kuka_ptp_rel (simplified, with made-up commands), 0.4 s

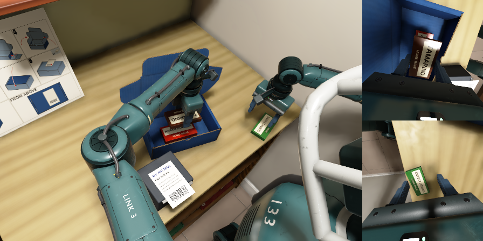R joints 59 69 -66 116 78 -90 -62, 394 -312 81, 1 1 -100, 96 29 1, 72. L joints 82 1 -84 69 80 -93 -31, 492 -54 111, 0 0 -100, -99 15 0, 57. Torso joints 377. Base. Camera 113 270 758, 45 -39 -80, -50 -85 13

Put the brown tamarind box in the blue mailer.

R: PTP_REL {A1 -3.28, A2 5.50, A3 -0.50, A4 -2.04, A5 -0.18, A6 5.47, A7 -11.44}
R: GRIP(74.8)
L: PTP_REL {A1 0.01, A2 -0.24, A3 0.01, A4 -0.42, A5 -0.03, A6 0.00, A7 -0.17}
L: GRIP(56.1)
